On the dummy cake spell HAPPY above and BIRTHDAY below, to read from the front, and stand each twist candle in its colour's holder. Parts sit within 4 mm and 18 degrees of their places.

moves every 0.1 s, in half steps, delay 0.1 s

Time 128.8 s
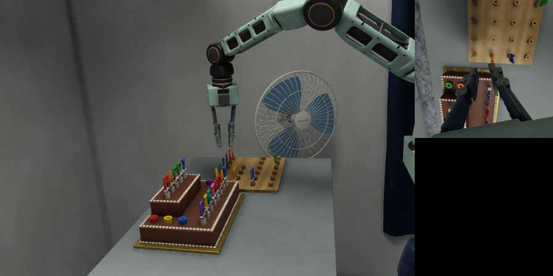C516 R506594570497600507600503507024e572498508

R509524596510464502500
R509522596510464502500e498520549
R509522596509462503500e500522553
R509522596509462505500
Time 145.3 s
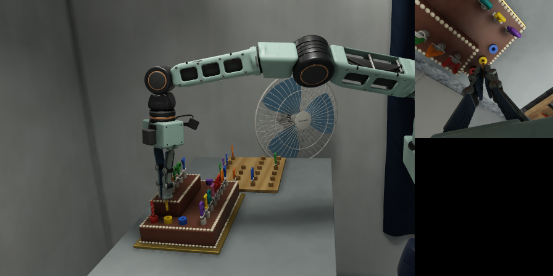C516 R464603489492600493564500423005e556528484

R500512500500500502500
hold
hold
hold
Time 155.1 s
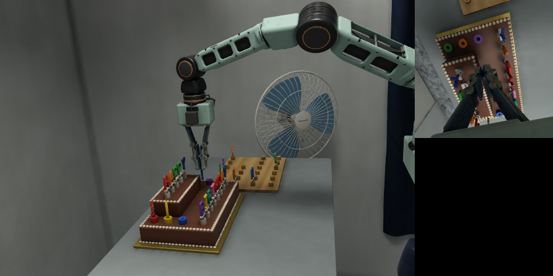C516 R485600528500600501596500473005e563510493

R471500395
R469500393
R469502393
R472502401
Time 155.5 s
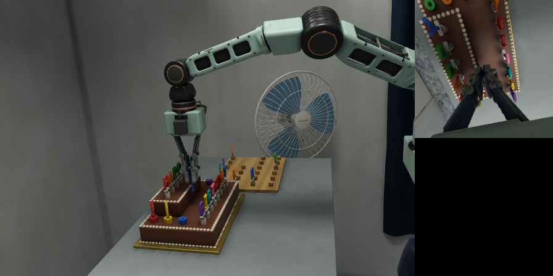C516 R478601505500600500596500473005e562514484

R476502411
R480508424
R483514442
R490520463
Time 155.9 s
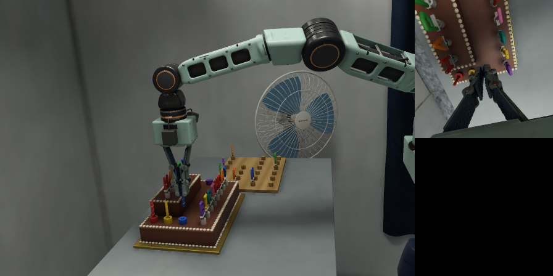C516 R474602490500600501596500473005e561519480

R496520486
R500514498
hold
R500500500
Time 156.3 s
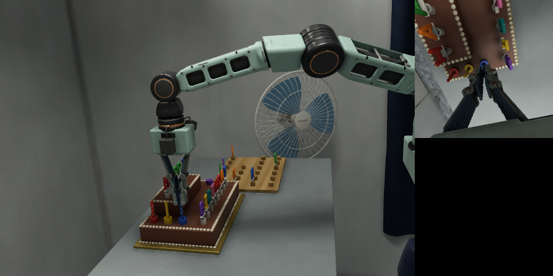C516 R473605486500600500596500473005e560522479

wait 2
R500502500
R500506500
R500510500
R500510500
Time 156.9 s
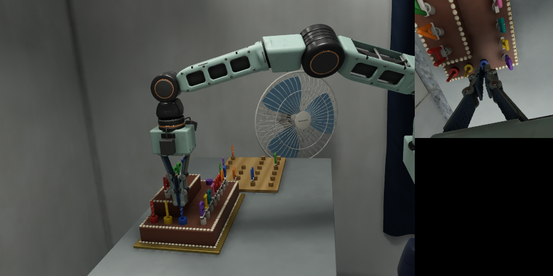C516 R473606486500600500596500473005e560522478

R500510500
R500512500
R500512500
R500514500
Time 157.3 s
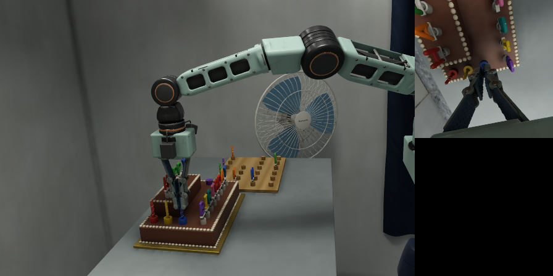C516 R473608486500600500596500473005e559523478

R500516500
R500516500
hold
hold
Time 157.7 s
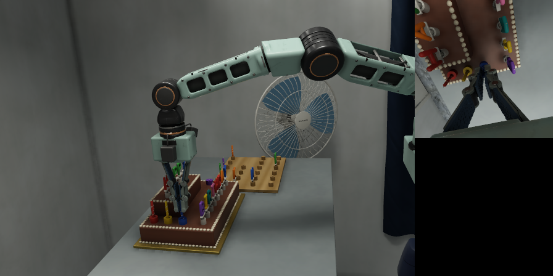C516 R473610486500600500596500473005e559524478

hold
R500500500
hold
hold
hold
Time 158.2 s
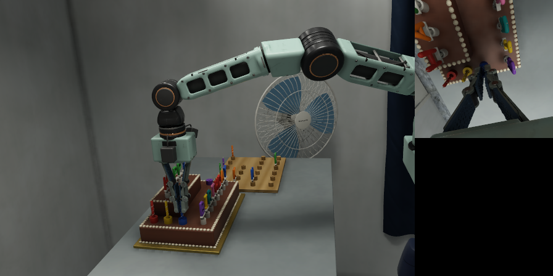C516 R473610486500600500596500473005e559524478

R500500500500500500518
hold
hold
hold
hold
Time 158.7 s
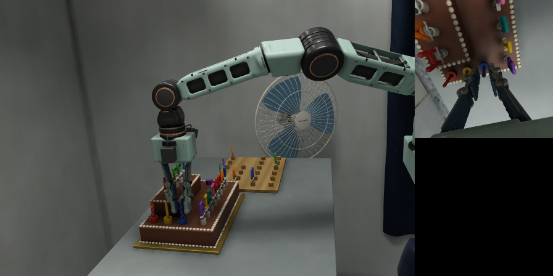C516 R473610486500600500596500473024e559524478

hold
R500490500
R500466500
R502442512
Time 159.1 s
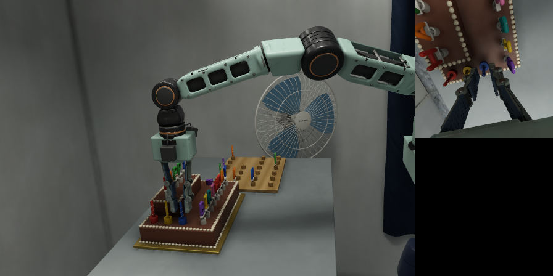C516 R473607486500600500596500473024e560522478

R510428537504500499500
R518434564506498499500
R524458587508496499500
R528488601510496496500
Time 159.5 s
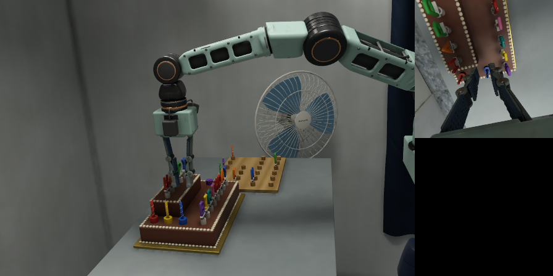C516 R476595496500600503596501474024e562516481

R527508605510496496500
R529516607510496496500
R529516607510494498500
R529516605512494498500
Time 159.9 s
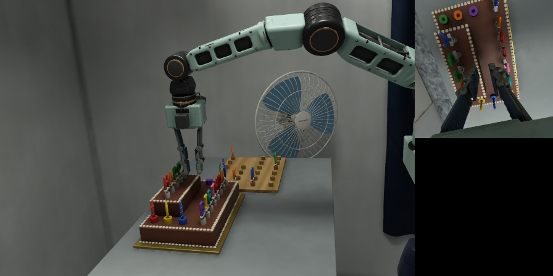C516 R482596519502599510597501477024e563511486

R528518603510496498500
R528518603510496498500e497500523
R529516607510496498500
R529516605512496498500
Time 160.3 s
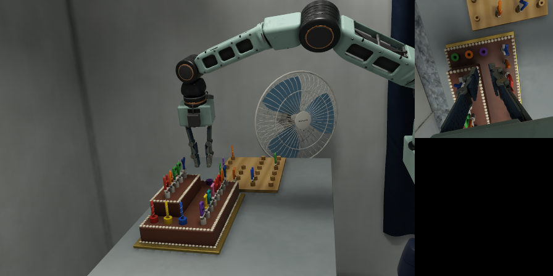C516 R489600545502598518598501481024e563509494

R529518605512496496500
R529518605510494496500
R529518607510494498500
R528516601510496498500
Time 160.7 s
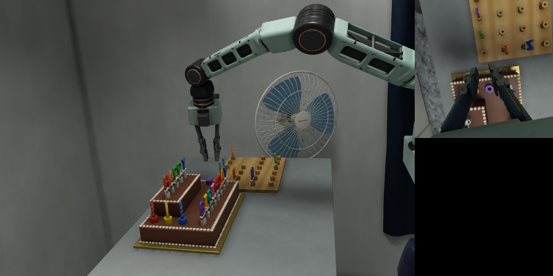C516 R495604565504597524599500485024e562511500

R524516587510496498500
R519520570508496499500
R513522546
R506520525
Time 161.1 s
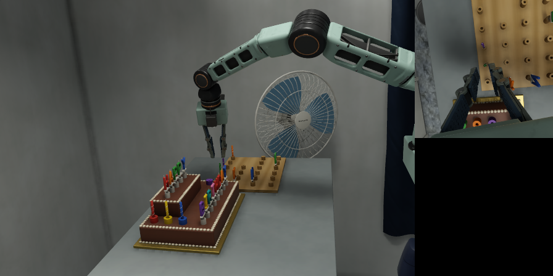C516 R500608583504595530599499487024e562514508

R502510510502500502500
hold
hold
hold
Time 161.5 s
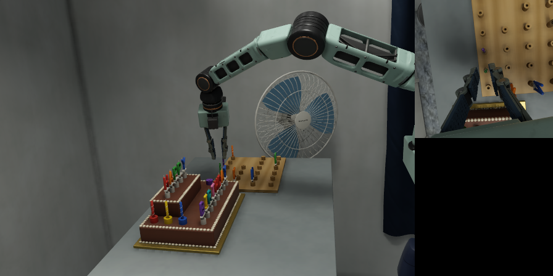C516 R500610585504595531599500487024e561515510

R500528500
R500554500
R500554500
R500536498
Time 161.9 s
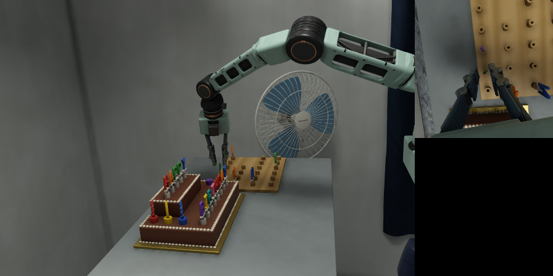C516 R500618585504595531599500487024e559519510

R502518498
R500510500
hold
hold
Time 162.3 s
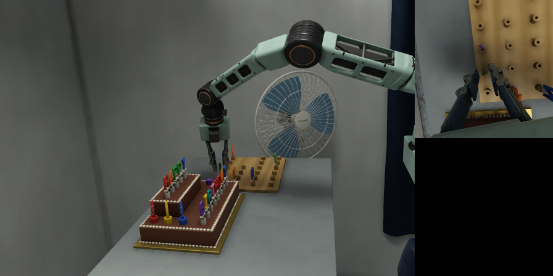C516 R500621585504595531599500487024e559520510

R500500500500500500476
hold
hold
hold
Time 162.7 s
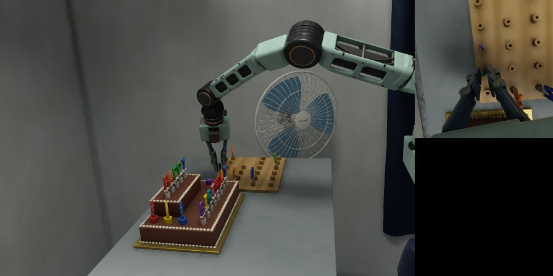C516 R500621585504595531599500487008e559520510

hold
hold
R500496500
R500480500
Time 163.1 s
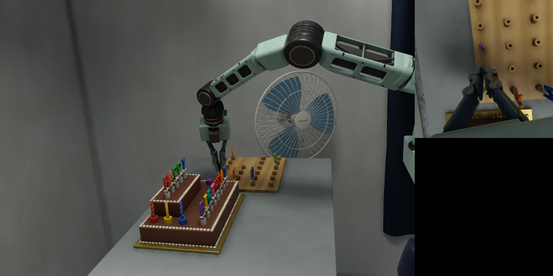C516 R500621585504595531599500487005e559520510

R497464496
R483452480500496500500
R463450459500494500500
R446456440500492500500
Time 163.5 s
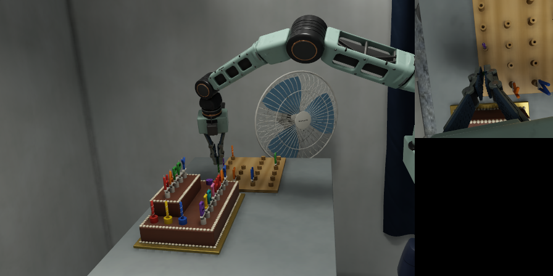C516 R497612581503595531599500490005e560516508

R439468433500492500500
R437476431500492500500
R437476431500490500500
R439478435500490500500
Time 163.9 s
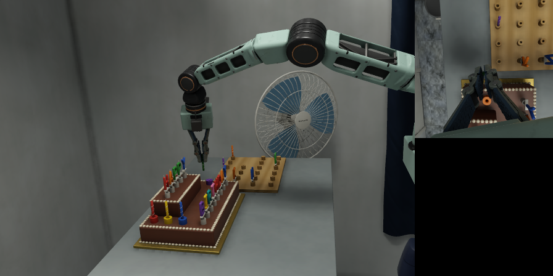C516 R485606568501595531600500495005e559519504

R446480440500492500500
R456492452498494500500
R466500463498494500500
R481512481
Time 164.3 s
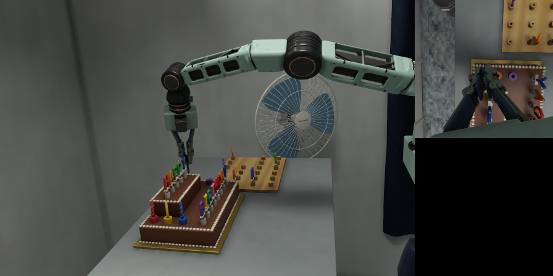C516 R473603555500595531600500501005e556527503

R491518491
R498514498
hold
hold
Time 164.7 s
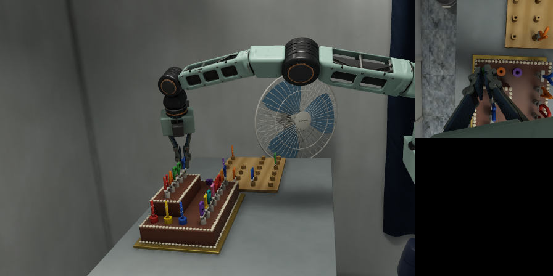C516 R472605554499595531600500502005e555530504

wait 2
R500502500
R498504500
R498508500
R498510500
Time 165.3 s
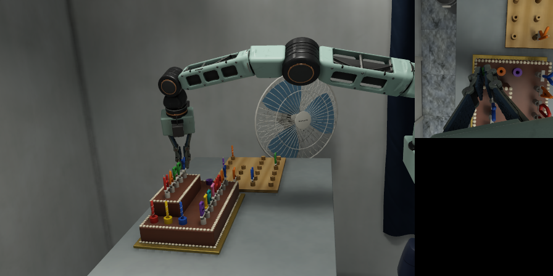C516 R472606554499595531600500502005e555530504

R500512500
R500512500
R500512500
R500512500
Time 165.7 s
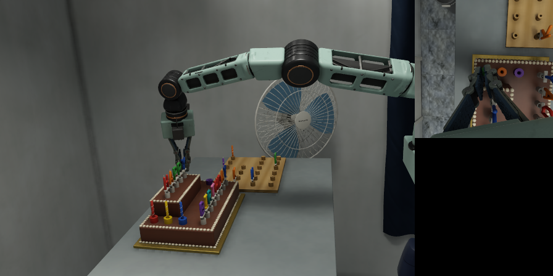C516 R472608554499595531600500502005e555531504

R500514500
R500514500
R500510500
R498506500
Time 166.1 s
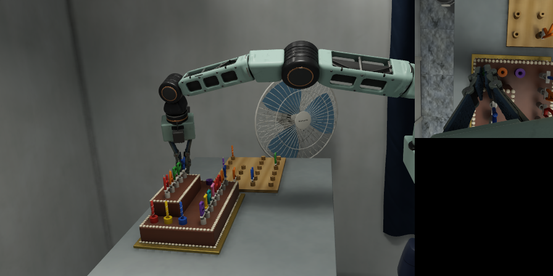C516 R472610554499595531600500502005e554532504

R498506500500500500500
hold
hold
R498502500
hold
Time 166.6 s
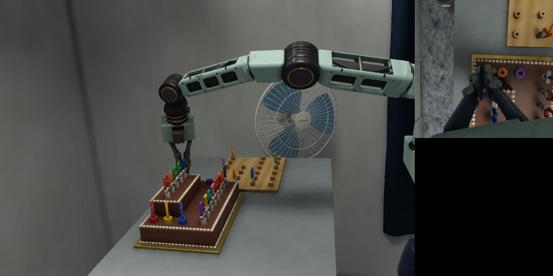C516 R472610554499595531600500502005e554532504

hold
hold
R500500500
hold
hold
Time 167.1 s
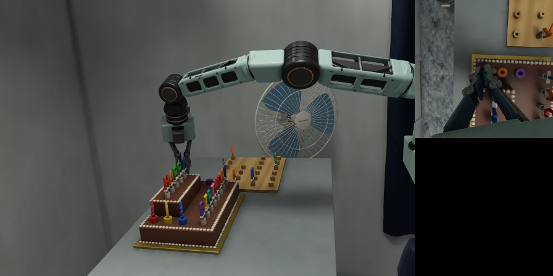C516 R472610554499595531600500502005e554532503

hold
R500500500500500500518
hold
hold
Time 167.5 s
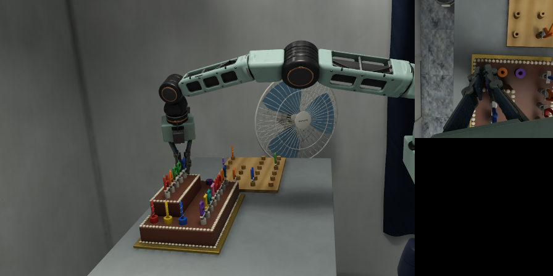C516 R472610554499595531600500502011e554531503

hold
R500494500
R498472500
R501446504500502500500
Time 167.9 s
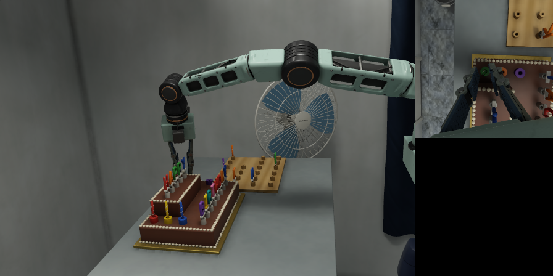C516 R472609553499595531600500502024e554531503

R511424519498510502500
R520418535495520505500
R528446550491528507500
R532476560489532510500
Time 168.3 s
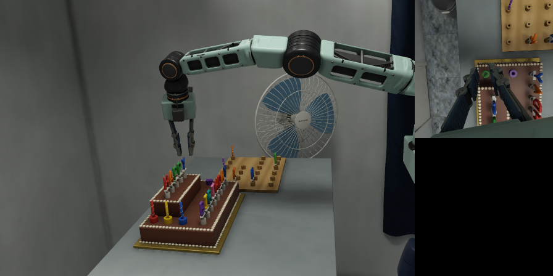C516 R474594559499596529600503492024e556525507

R532494564491534509500
R534502561491536509500
R534510563491536509500
R532512564489536510500
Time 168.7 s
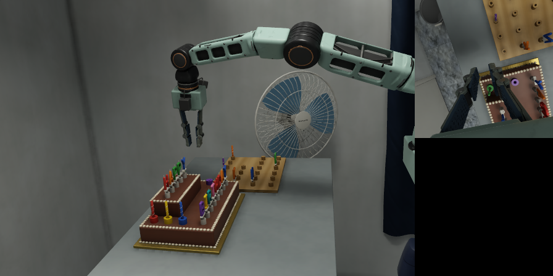C516 R482593572499598522593509465024e559521514

R532514562489534510500
R534514563491534509500
R534514563491536509500
R532512562492536511500
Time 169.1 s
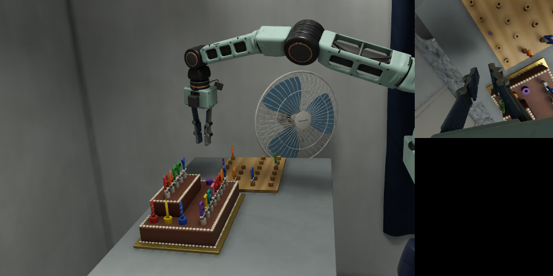C516 R489596586497599515580512442024e562519523

R532514564492536511500
R532514564491534509500
R532514562489534510500
R532514564489536510500
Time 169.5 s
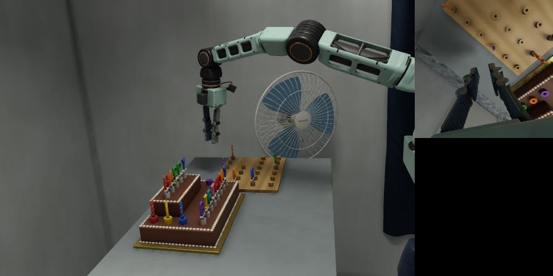C516 R496599600492599510561512422024e565520532

R534514563491536509500
R534516561491534509500
R532514562492534511500
R532512564492536511500
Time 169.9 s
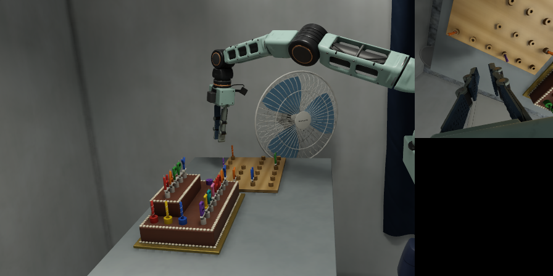C516 R504602613487599505537510407024e569523542

R532512562491534509500
R534516563489536510500
R532518562489534510500
R529520556491530509500
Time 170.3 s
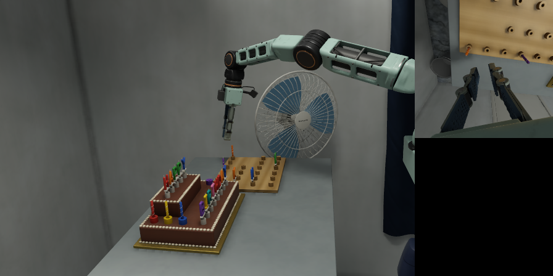C516 R511605627480598502510504401024e575527553

R521522541495522507500
R512520526499514504500
R504512512500508502500
R501504504
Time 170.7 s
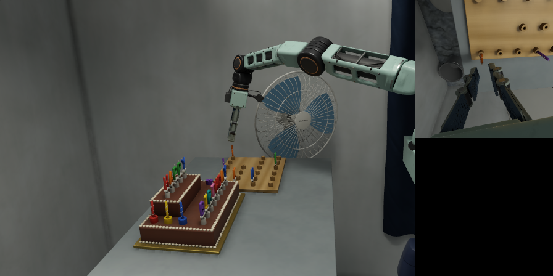C516 R515609635476597502495501400024e580533560

R500500500500500500500
hold
hold
R500530500
R500556500
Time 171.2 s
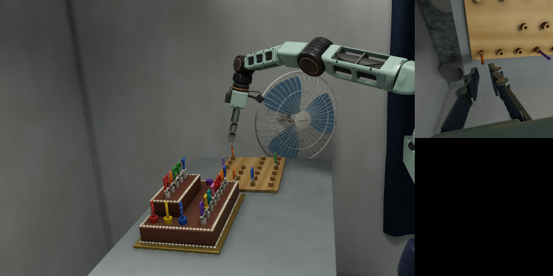C516 R515610635476597502494501400024e580533561

R500558500
R500536500
R500520500500500500500
R500512500
